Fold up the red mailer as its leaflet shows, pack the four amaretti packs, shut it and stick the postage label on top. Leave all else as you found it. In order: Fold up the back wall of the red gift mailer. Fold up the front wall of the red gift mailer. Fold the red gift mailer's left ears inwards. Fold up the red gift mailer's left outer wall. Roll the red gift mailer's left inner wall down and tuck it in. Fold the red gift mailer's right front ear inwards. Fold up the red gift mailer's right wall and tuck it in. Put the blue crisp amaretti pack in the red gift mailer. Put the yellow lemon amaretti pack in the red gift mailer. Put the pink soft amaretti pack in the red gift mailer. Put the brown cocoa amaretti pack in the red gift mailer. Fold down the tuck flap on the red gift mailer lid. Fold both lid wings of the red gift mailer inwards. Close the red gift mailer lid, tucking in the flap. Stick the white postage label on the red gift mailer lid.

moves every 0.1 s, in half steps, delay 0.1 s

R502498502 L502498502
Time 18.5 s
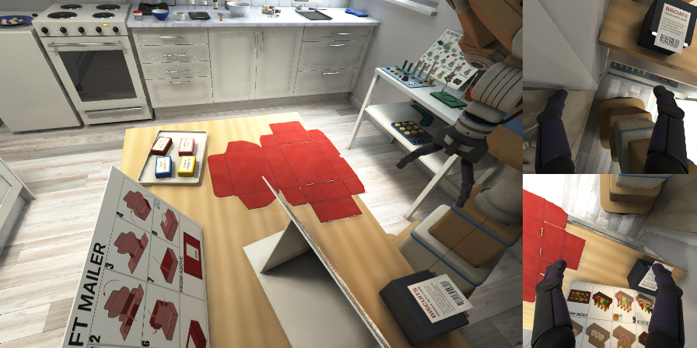C544 R606596352500600500558500419126t500426646i500574647e603505403 L664616286455588482444488582126t500575646i500426647e734614309

B500497499
B500490495
B500480490
B501470485
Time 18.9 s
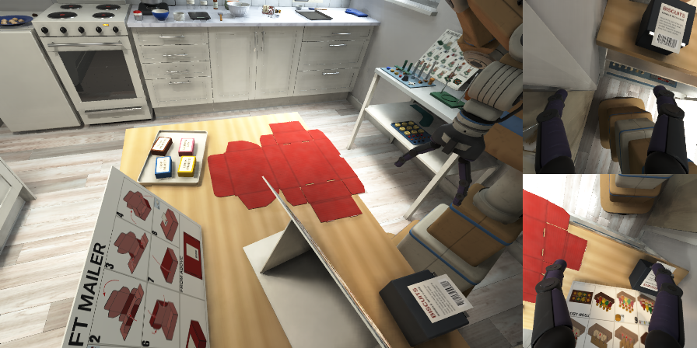C544 R605595355500600501558500418126t500426646i500574647e602505405 L662616288455588483445488583126t500575646i500426647e733614310

B501461480
B500453476
B500445473
B500440470
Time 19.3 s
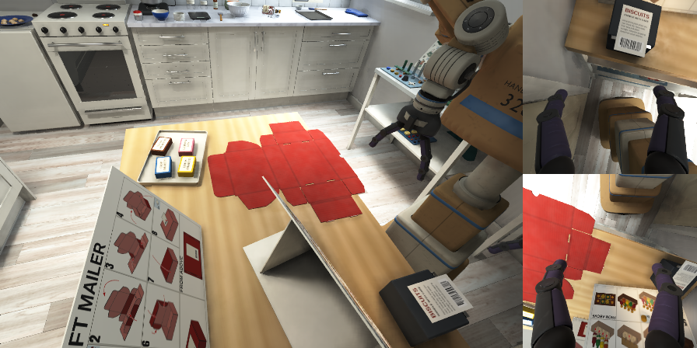C544 R592596376500600500552500415126t500426646i500574647e594505425 L645616307454588486450488586126t500575646i500426647e719614322

B500434467
B500433467
B500433466
B500433466
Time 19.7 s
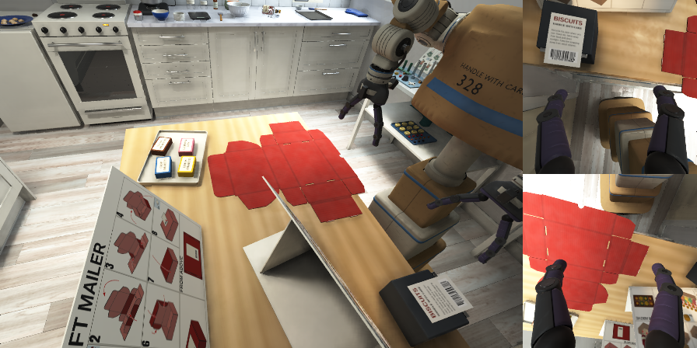C544 R576596411500600500544500410126t500426646i500574647e583505458 L622616337453588490459488590126t500575646i500426647e698614344

B500435468
B500439470
B500443472
B500449474
